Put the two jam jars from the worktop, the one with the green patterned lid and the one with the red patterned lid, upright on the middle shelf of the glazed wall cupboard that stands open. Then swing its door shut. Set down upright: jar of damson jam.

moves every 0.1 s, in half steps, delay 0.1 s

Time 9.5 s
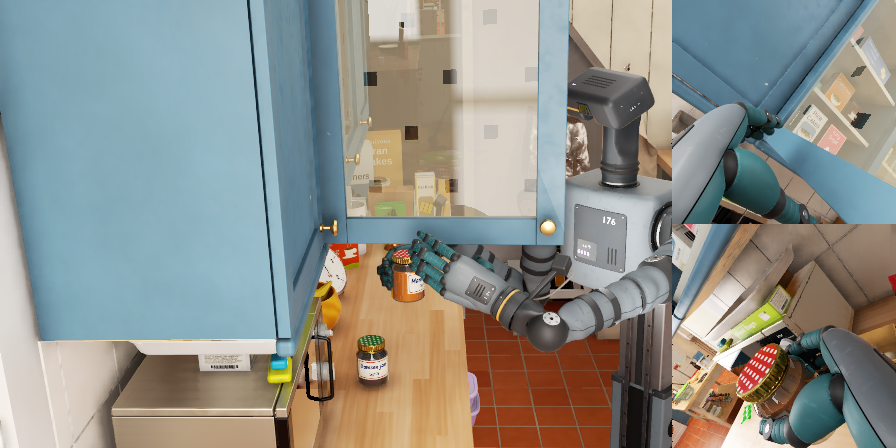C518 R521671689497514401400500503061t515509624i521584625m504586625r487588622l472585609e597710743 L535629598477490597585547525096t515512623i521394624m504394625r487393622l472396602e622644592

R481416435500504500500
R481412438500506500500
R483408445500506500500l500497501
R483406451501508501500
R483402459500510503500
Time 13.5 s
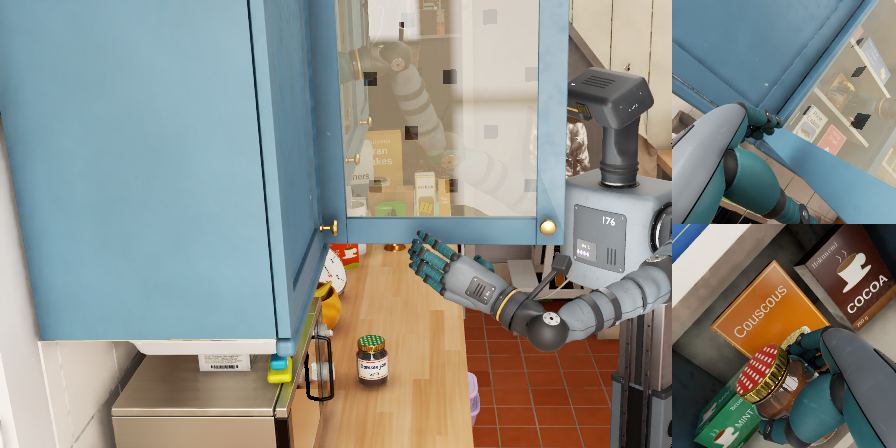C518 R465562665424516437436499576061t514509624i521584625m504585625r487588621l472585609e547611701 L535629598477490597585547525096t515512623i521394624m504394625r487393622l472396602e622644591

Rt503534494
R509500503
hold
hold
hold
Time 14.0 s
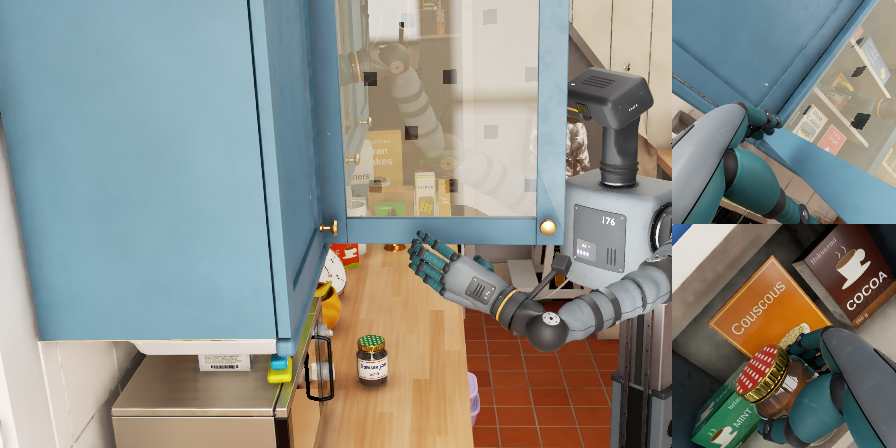C518 R465563665424516437436499577061t515509624i521584625m504585625r487587621l472585609e547612701 L535629598477490597585547525096t515512623i521394624m504394625r487393622l472396602e622644592

hold
R510500501
hold
hold
R507502501t501529496i500485499m500491499
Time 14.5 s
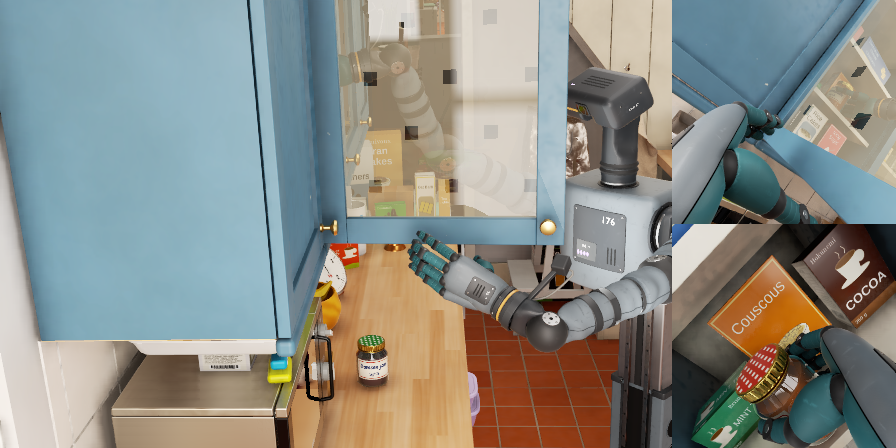C518 R465563665424516437436499577061t515509624i521584625m504585625r487587621l472585609e547612701 L535629598477490597585547525096t515512623i521394624m504394625r487393622l472396602e622644592

Rt500512500i500494500m500496500r500498500l500499500
R507502501t500499500i500501500m500501500r500501500l500501500
Ri500501500m500501500
Rt500499500i500501500m500502500r500502500l500502500
Rt500499500i500502500m500502500r500502500
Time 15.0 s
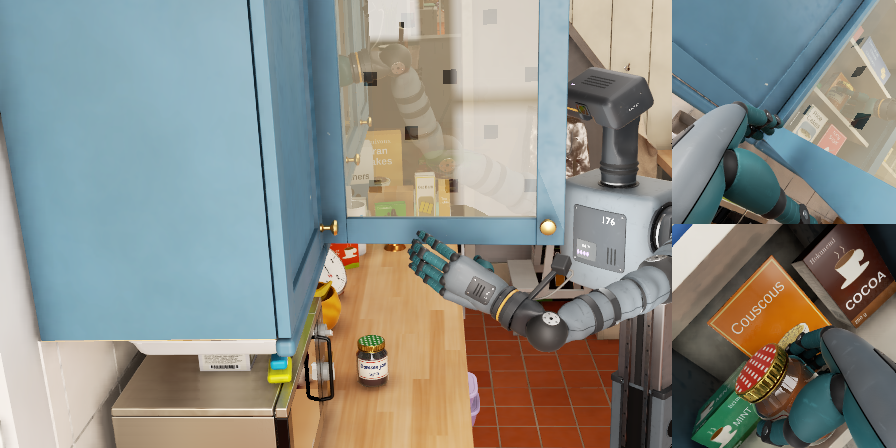C518 R466563665424516437436499577066t516506624i521587625m504588625r487589621l472586609e546612701 L535629598477490597585547525096t515512623i521394624m504394625r487393622l472396602e622644592

Rt500496500i500504500m500504500r500504500l500505499 L507498504
Rt499492500i500509500m500508500r500508500l500508498
Rt499494500i500506500m500506500r500505500l500507498
Ri500502500m500502500r500501500
Rt500498500i500501500m500501500r501500500l500503499
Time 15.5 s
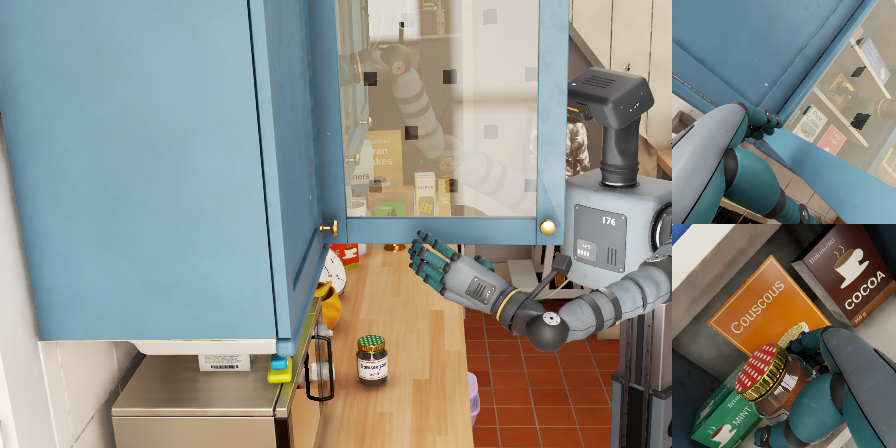C518 R466563665424516437436499577081t515499624i521594625m504595625r487596621l472595607e546612701 L535629598477490597585547525096t515512623i521394624m504394625r487393622l472396602e622644592

R510500507t500493500i500507500m500507500r500506500l500506497
R519498512t500489499i500510499m500511500r500511500l500509495
R530498520i500508499
R542498523i500504499
R556496525500498500500l499504498
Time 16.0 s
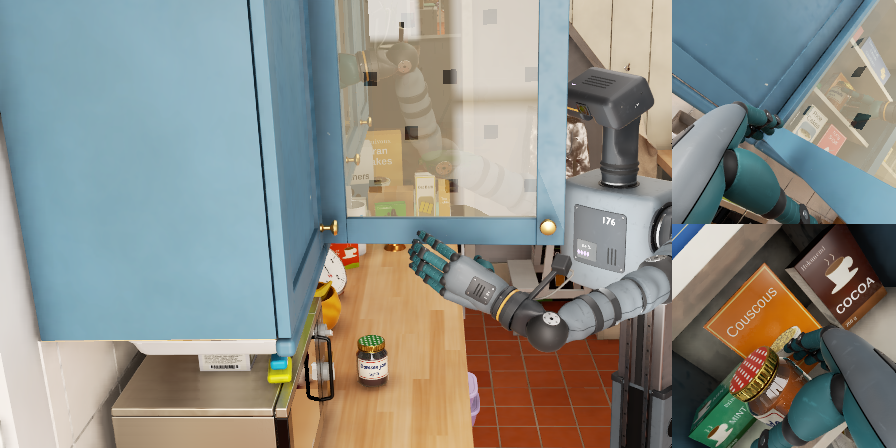C518 R471563668424516437436499577096t515488623i521606624m504606626r487606621l473601604e544615704 L535629598477490597585547525096t515512623i521394624m504394625r487393622l472396602e622644592

R573494525500494500500
R587496521500488500500e488514527
R597498517497484500500
R592498513497482500500
R582500509500482500500
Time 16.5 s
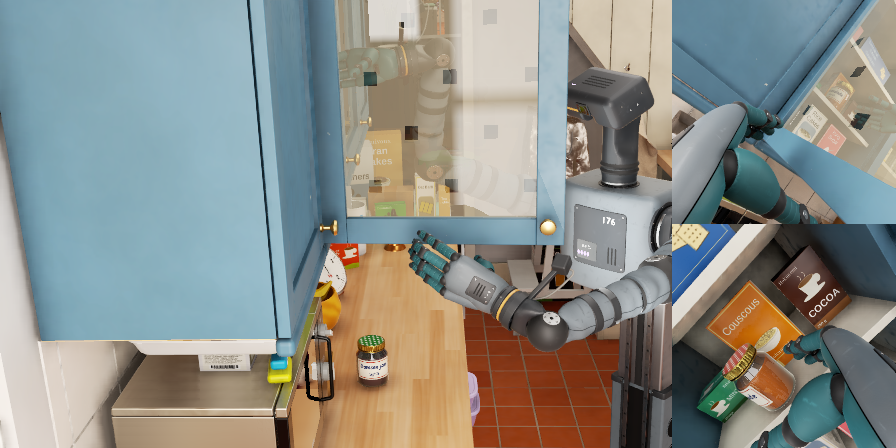C518 R494562674431514429428500569096t515488623i521603625m504606626r487606621l472605602e541619711 L535629598477490597585547525096t515512623i521394624m504394625r487393622l472396602e622644592

R568500506500484500500
R554500504499486499500
R534498502
R516498501500496500500
hold
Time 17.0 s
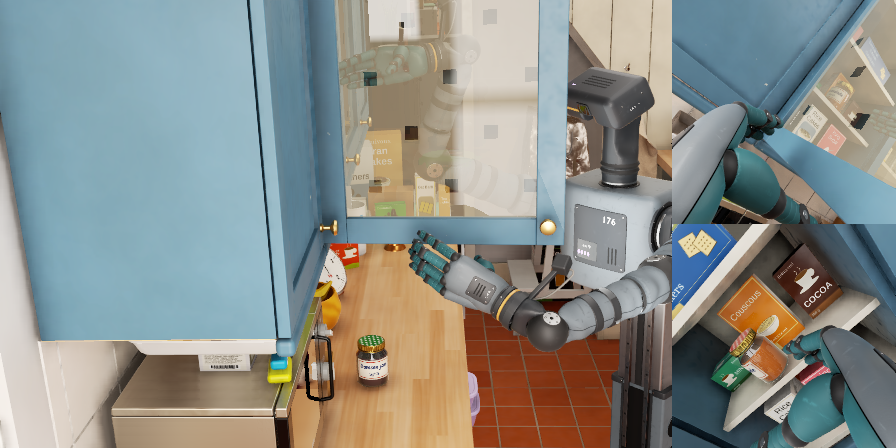C518 R505562675439514422422500562096t515488623i521603625m504606626r487606621l472605602e541619711 L535629598477490597585547525096t515512623i521394624m504394625r487393622l472396602e622644592

hold
hold
hold
hold
R501496501
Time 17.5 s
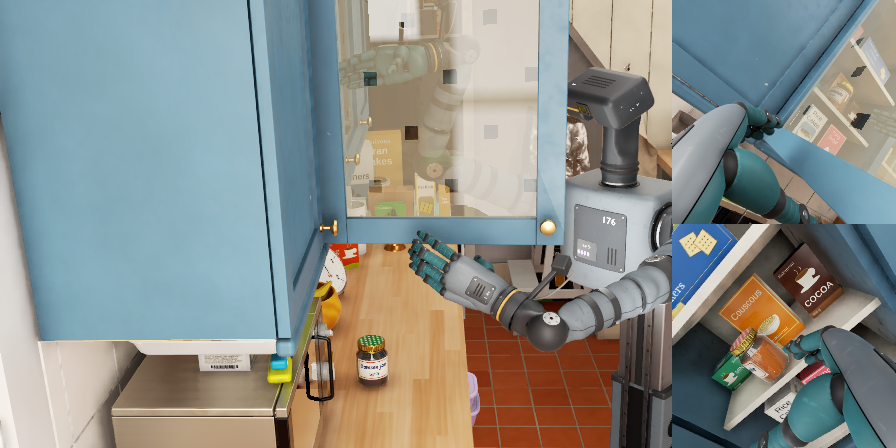C518 R505562675439514422421500562096t515488623i521604625m504606626r487606621l472605602e541619711 L535629598477490597585547525096t515512623i521394624m504394625r487393622l472396602e622644592

hold
hold
hold
hold
hold
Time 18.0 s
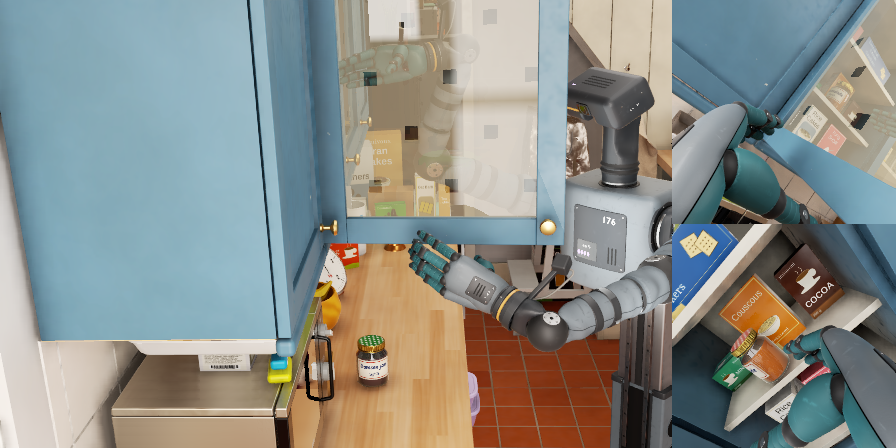C518 R505562675439514422421500562096t515488623i521604625m504606626r487606621l472605602e541619711 L535629598477490597585547525096t515512623i521394624m504394625r487393622l472396602e622644592

hold
hold
hold
hold
hold
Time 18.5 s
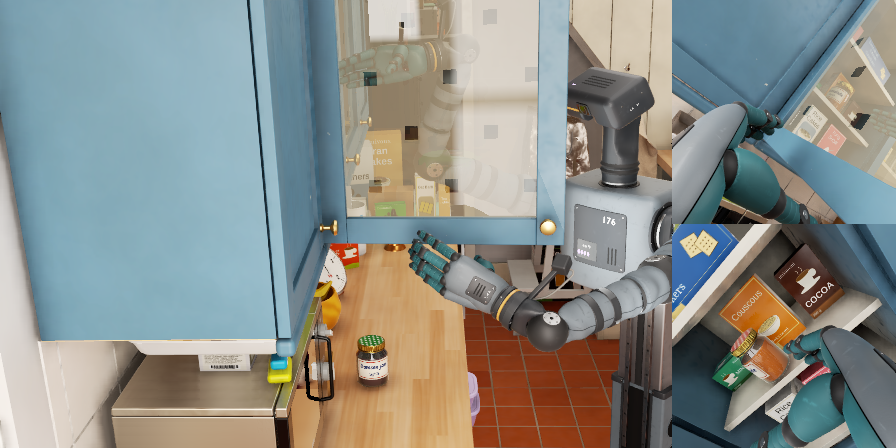C518 R505562675439514422421500562096t515488623i521604625m504606626r487606621l472605602e541619711 L535629598477490597585547525096t515512623i521394624m504394625r487393622l472396602e622644592

hold
hold
hold
hold
hold
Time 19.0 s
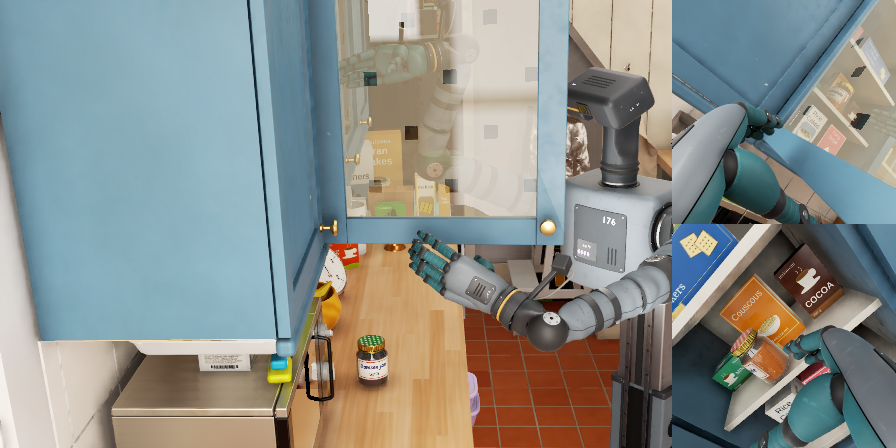C518 R505562675439514422421500562096t515488623i521604625m504606626r487606621l472605602e541619711 L535629598477490597585547525096t515512623i521394624m504394625r487393622l472396602e622644592

hold
hold
hold
hold
hold
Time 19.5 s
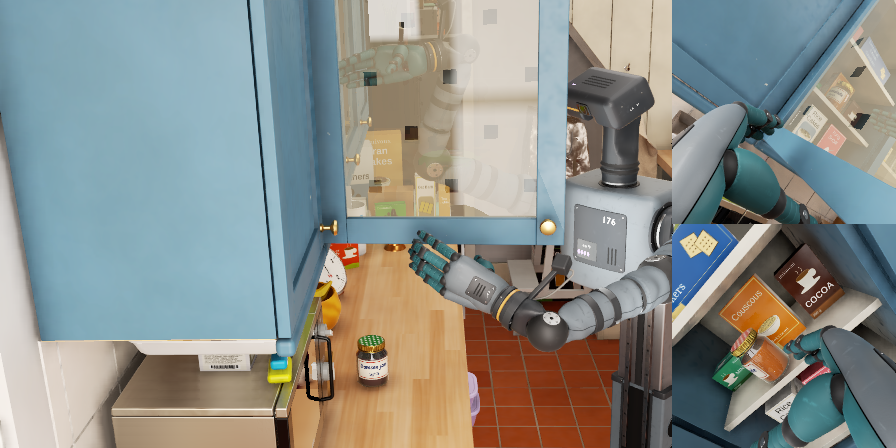C518 R505562675439514422421500562096t515488623i521604625m504606626r487606621l472605602e541619711 L535629598477490597585547525096t515512623i521394624m504394625r487393622l472396602e622644592

hold
hold
hold
hold
hold
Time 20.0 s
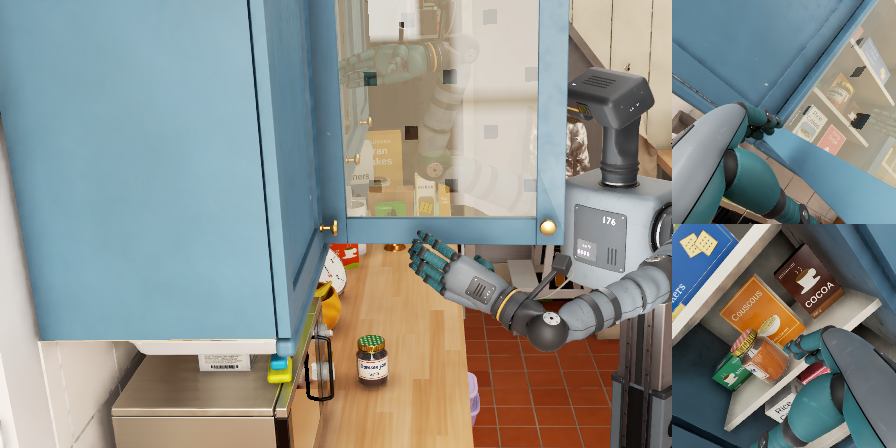C518 R505562675439514422421500562096t515488623i521604625m504606626r487606621l472605602e541619711 L535629598477490597585547525096t515512623i521394624m504394625r487393622l472396602e622644592

R506524503500492500500
R506552505500486500500
R506572508500482500500e474572530
R507584510501478499500
R509592511503476500500e482594549
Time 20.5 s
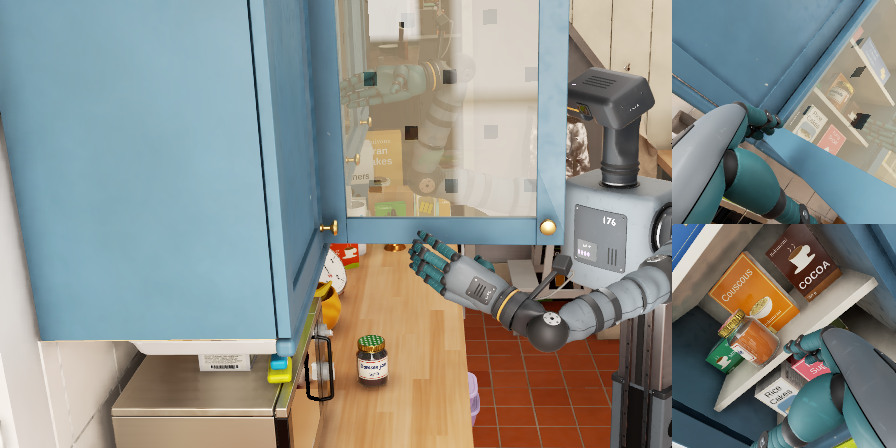C518 R506577676450514415414500551096t515488623i521604625m504606626r487606621l472605602e536633717 L535629598477490597585547525096t515512623i521394624m504394625r487393622l472396602e622644592

R512598511503476500500e492596581
R514602511503476497500e507592592 Le492504506
R517600514503478497500
R517598514504480498500
R517596514507482498500
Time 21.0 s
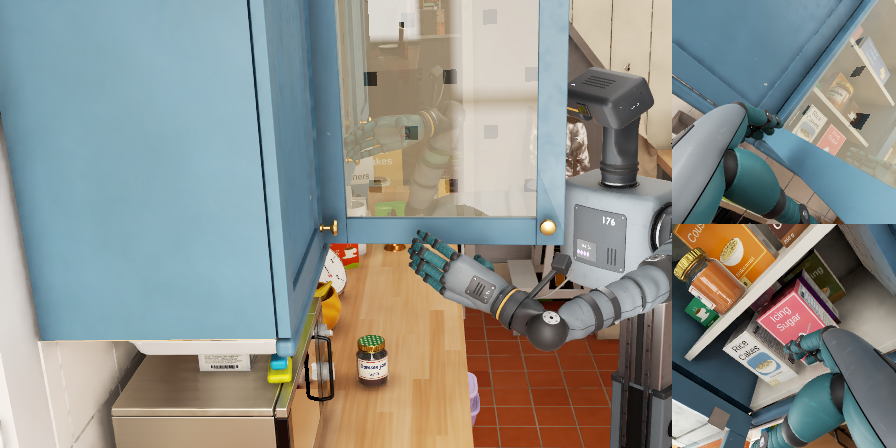C518 R510604679469516406405500532096t515488623i521604625m504606626r487606621l472605602e538659738 L535629599477490597585547525096t515512623i521394624m504394625r487393622l472396602e622644592

R517598514507484498500
R517600516506486497500
R515600525506488497500
R511600529506492497500
R507598534504494498500
